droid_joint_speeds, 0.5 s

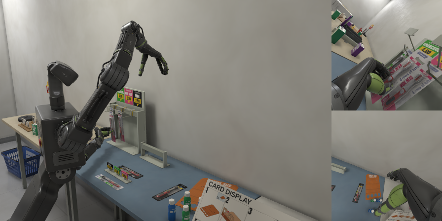R joints 150 24 -99 70 110 -98 46, 441 -118 651, 0 0 -100, 100 0 0, 96, tips 15 -12 123, 21 106 124, 4 106 125, -13 107 122, -28 104 102. L joints 10 6 51 82 26 4 54, 449 650 145, 96 29 4, 29 -95 -12, 17, tips 15 -30 125, 21 -63 125, 4 -61 126, -12 -59 122, -27 -58 109. Torso joints 446. Base. Camera -167 -1473 863, 43 86 -26, 89 -45 -1

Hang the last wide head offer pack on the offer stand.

[0.00, 0.00, 0.00, 0.00, 0.00, 0.00, 0.00, 0.00, 0.000, 0.000, 0.000, 0.000, 0.000, 0.000, 0.000, 0.000, 0.000, 0.000, 0.000, 0.000, 0.000, 0.000, 0.000, 0.13, 0.06, -0.03, -0.18, -0.03, 0.05, -0.04, 0.98, 0.000, 0.000, 0.000, 0.000, 0.000, 0.000, 0.000, 0.000, 0.000, 0.000, 0.000, 0.000, 0.000, 0.000, 0.000, 0.000, 0.000, 0.000, 0.000]
